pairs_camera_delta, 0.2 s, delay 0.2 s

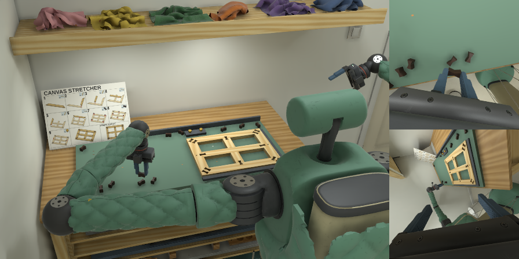R 646 -190 1776, -85 52 12, 50 71 49, 110. L -227 181 1667, -1 84 54, 98 12 -17, 29. Base. Camera 1168, 0 -84 -55

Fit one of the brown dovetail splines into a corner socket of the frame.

R: position x=+0 y=+0 z=+0 rotation rx=+0.1 ry=+0.0 rz=+0.0 | L: position x=+97 y=-16 z=+27 rotation rx=+0.2 ry=+6.0 rz=+3.6 grip=-10 | base forward=+0 left=+0 turn_left=+0.0
